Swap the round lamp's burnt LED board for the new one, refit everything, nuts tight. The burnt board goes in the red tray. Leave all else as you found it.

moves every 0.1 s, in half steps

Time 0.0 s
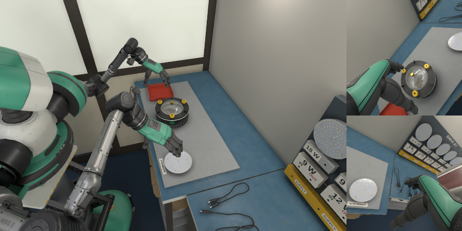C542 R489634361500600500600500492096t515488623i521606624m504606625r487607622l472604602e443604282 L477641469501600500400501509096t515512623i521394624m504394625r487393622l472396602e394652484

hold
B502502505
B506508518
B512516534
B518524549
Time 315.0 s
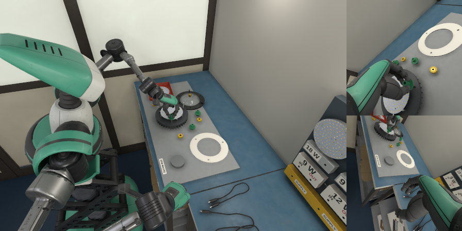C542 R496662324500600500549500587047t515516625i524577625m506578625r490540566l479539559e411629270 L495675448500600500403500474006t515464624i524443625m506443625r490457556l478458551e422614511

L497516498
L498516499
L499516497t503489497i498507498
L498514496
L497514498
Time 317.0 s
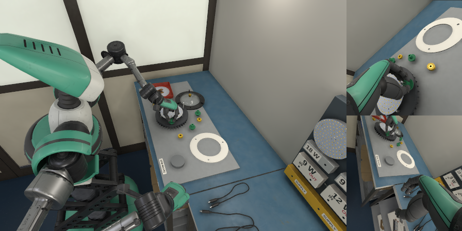C542 R496662324500600500549500587047t515516625i524577625m506578625r490540566l479539559e411628270 L495682448501600500403501474006t515463624i524443626m506442625r490457556l478458551e423617511

hold
L500502500
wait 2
L500500500
hold
Lt502487495i498505498
hold
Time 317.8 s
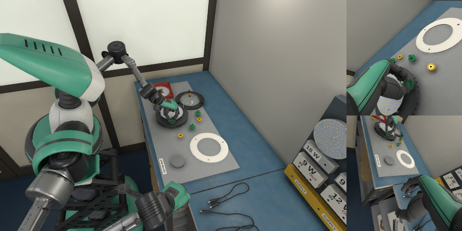C542 R496662324500600500549500587047t515516625i524577625m506578625r490540566l479539559e411628270 L496682448501600500403501474006t515464624i524443625m506443625r490457556l478458551e423617511

hold
Lt501493498i499503499m500503499
Lt500499500i500501500m500501500
Lt500501500i500499500m500499500
Lt500501500i500499500m500498500
Lt500502500i500498500m500497500
Lt500502500i500497500m500497500
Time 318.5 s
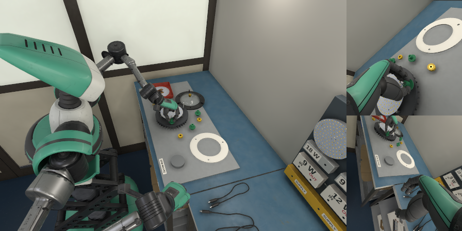C542 R496662324500600500549500587047t515516625i524577625m506578625r490540566l479539559e411628270 L496682449501600500403501474011t515467625i524441626m506441626r490457556l478458551e423617511

Lt500507500i500492500m500492500r500501502l500501501
Lt500510500i500489500m500490500r500502506l501502505
Lt500508500r500500505l500502504
Lr500501503l501502506
Li500499500r500500502
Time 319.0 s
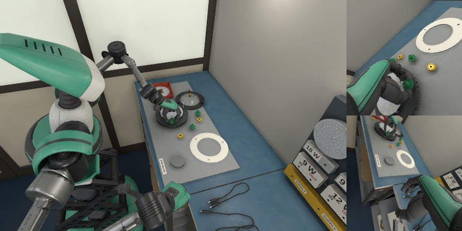C542 R496662324500600500549500587047t515516625i524577625m506578625r490540566l479539559e411628270 L496682448501600500403501474031t515476625i524430626m506430626r490458561l478460555e423617511

Lr500500502l501501504
L500490500r500500502
L500468500r500500502
L503448502500498500500r500500502
L511440509500496500500r500500502
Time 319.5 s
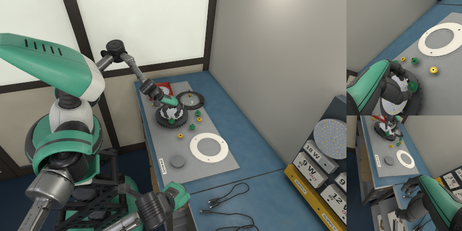C542 R496662324500600500549500587047t515516625i524577625m506578625r490540566l479539559e411628270 L496675449501600500404501473032t515477625i524430626m506430626r490459565l479461559e422615512

L534450522500488500500
L566472541499474502500r500501501e524482479
L591492555501464503500
L599498560502460501500
L600500563501460498500
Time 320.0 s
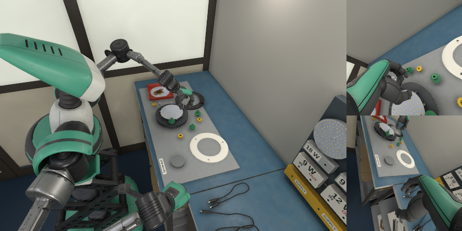C542 R497662324500600500549500587047t515516625i524577625m506578625r490540566l479539559e411628270 L517669462500600500415500448032t515477625i524430626m506430626r490460566l479461559e430612506

L600500563501460498500e554504455
L586510555501466498500e552508454
L561530538501476498500e541520466
L535548523501486498500e525524480
L515556511501494498500e515522490
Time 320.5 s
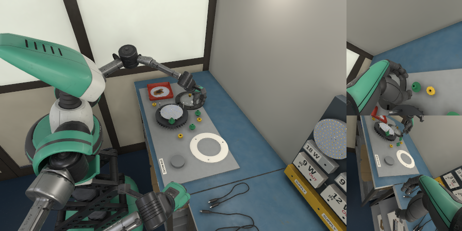C542 R496662324500600500549500587047t515516625i524577625m506578625r490540566l479539559e411628270 L534677472499600500429499429032t515477625i524430626m506430626r490460566l479461559e441616496

L501546503
L498524499
L500506500
hold
hold
L499512502
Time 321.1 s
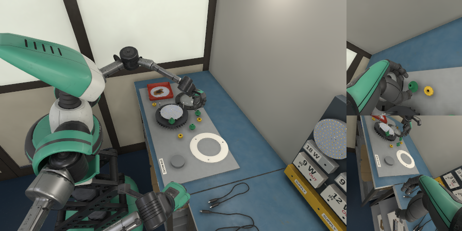C542 R496662324500600500549500587047t515516625i524577625m506578625r490540566l479539559e411628270 L534681472500600500429500429032t515477625i524430626m506430626r490460566l479461559e442618496

L499524502
R500500500 L499526502
L499522502
L500520500
L500520500
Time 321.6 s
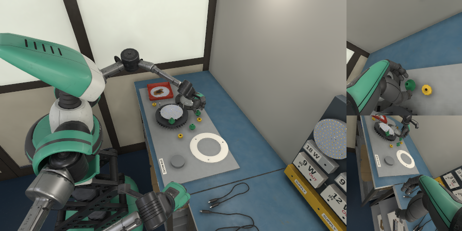C542 R496662324500600500549500587047t515516625i524577625m506578625r490540566l479539559e411628270 L534687473500600500429500429032t515477625i524430626m506430626r490460566l479461559e443621496

L500512500
hold
hold
Lt500497500i500504500m500504500
Lt500494500i500506500m500506500
Li500506500m500506500
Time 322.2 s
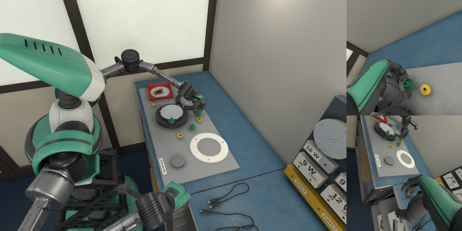C542 R496662324500600500549500587047t515516625i524577625m506578625r490540566l479539559e411628270 L534689473500600500429500429026t515474625i524433626m506433626r490460566l479461559e443622496

Lt500495500i500506500m500506500
Lt500495500i500506500m500506500
Li500506500m500506500
Lt500495500i500506500m500506500
Lt500495500i500506500m500506500
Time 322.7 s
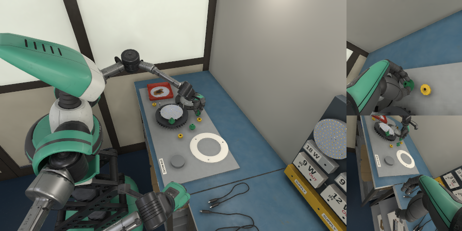C542 R496662324500600500549500587047t515516625i524577625m506578625r490540566l479539559e411628270 L534689473500600500429500429010t515467625i524442626m506442626r490460566l479461559e443622496

Lt500499500i500507500
Lt500496499i499503499m500502499
Lt501490497i498504498m500504497r500500499l500499499
Lt502484495i498504497m500506496r500500497l500500497
L500496500i499506497l501500497
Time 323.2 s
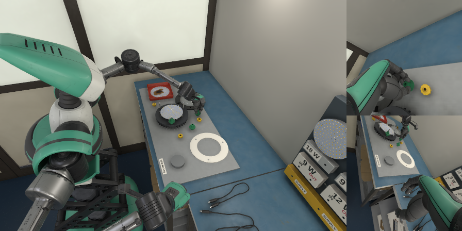C542 R496662324500600500549500587047t515516625i524577625m506578625r490540566l479539559e411628270 L534689473500600500429500429007t515466625i524444626m506444626r490460565l479461558e443622496

L500476500r500500497l501500497
L500454500t501487496r500500497l501499497
L498440499e493470500
L498434499i498506498r500500497l500500498e494468499
L500432500l500500498e494472499
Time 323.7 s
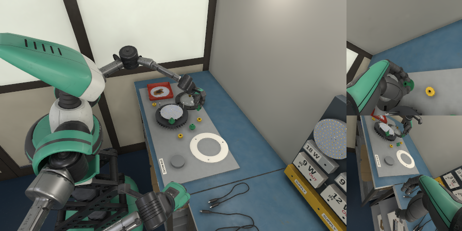C542 R496662324500600500549500587047t515516625i524577625m506578625r490540566l479539559e411628270 L534677473500600500429500429006t515466624i525445625m507444625r490460560l479460554e442617496

L497434501r500499497l500500498e493476500
L484442504500510500500e476478518
L464458509500526500500e456484539
L434480517499546502500r499499499l500499499e423498569
L412500520499562502500e399512582
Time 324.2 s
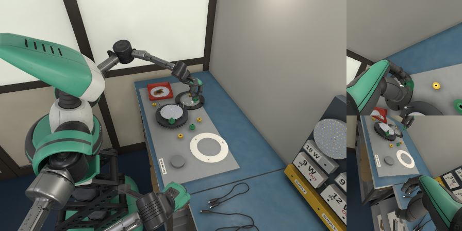C542 R497662324500600500549500587047t515516625i524577625m506578625r490540566l479539559e411628270 L529664474500600500420501439006t515465624i524444626m507444625r490459557l479460552e432612505

L417508519499558502500
L439506513499544502500r500499499l500499499
L469504505499524502500
L490502501
hold
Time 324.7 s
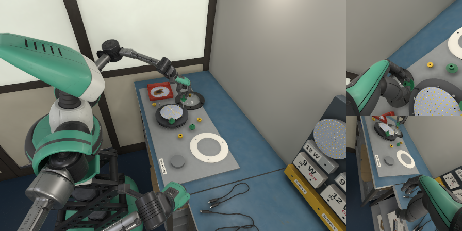C542 R496662324500600500549500587047t515516625i524577625m506578625r490540566l479539559e411628270 L513666477500600500403500474006t515465624i524444626m507444625r490458556l478458551e416616515

hold
hold
hold
L500502500
L502506504
L504508505
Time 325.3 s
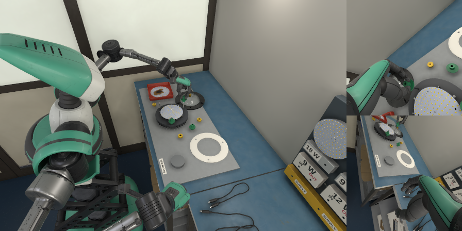C542 R496662324500600500549500587047t515516625i524577625m506578625r490540566l479539559e411628270 L513666478500600500404500474006t515465624i524444626m507444625r490458556l478458551e416616515

L501508505
L499510502
L500510500
L500510500
L500512500
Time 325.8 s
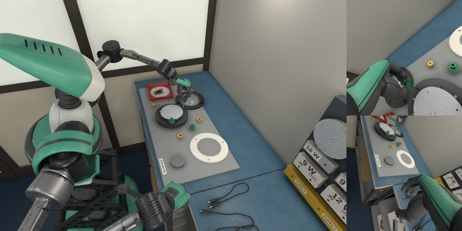C542 R496662324500600500549500587047t515516625i524577625m506578625r490540566l479539559e411628270 L513669478500600500404500474006t515465624i524445626m507444625r490458556l478458551e416617515

L500514500
L500516500
L500518500
L498518499
L497518501
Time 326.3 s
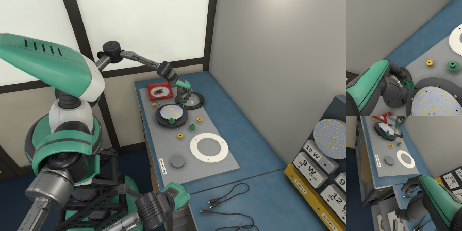C542 R496662324500600500549500587047t515516625i524577625m506578625r490540566l479539559e411628270 L513671478500600500404500474006t515465624i524445626m507444625r490458556l478458551e416618515

L499518502
L500518500
L500518500
L500518500
L500518500
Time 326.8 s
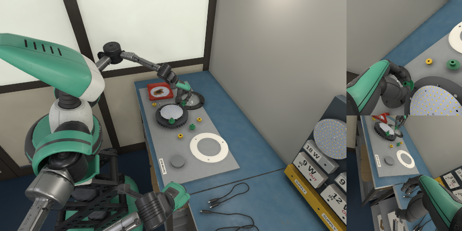C542 R496662324500600500549500587047t515516625i524577625m506578625r490540566l479539559e411628270 L513674479500600500404500474006t515465624i524445626m507444625r490458556l478458551e416619516

L500518500
L500518500
L500516500e500498500
L500518500
L500518500
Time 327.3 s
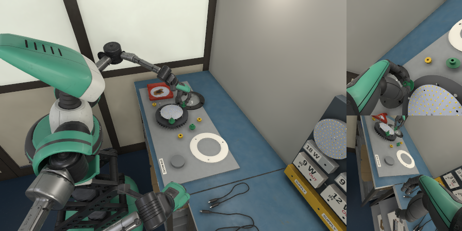C542 R496662324500600500549500587047t515516625i524577625m506578625r490540566l479539559e411629270 L513677479500600500404500473006t515465624i524445626m507444625r490458556l478458551e416619516

L500518500
L500518500
L500518500
L500516500
L500516500
